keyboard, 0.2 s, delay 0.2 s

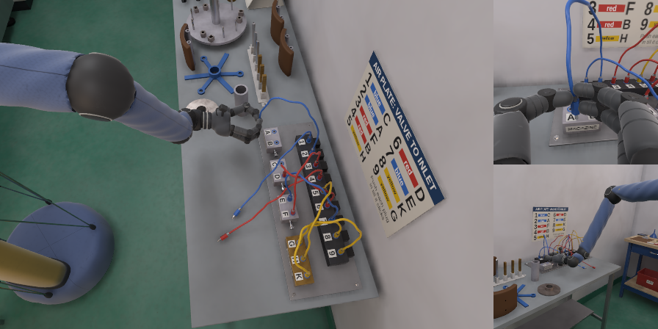R 37 916 656, 98 16 6, 5 7 -100, 3, tips 0 -16 159, 15 5 160, -15 15 160. Base. Camera 1041, -1 88 47, 100 1 0

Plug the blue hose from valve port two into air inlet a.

> d21 f9 w5 l1 x3
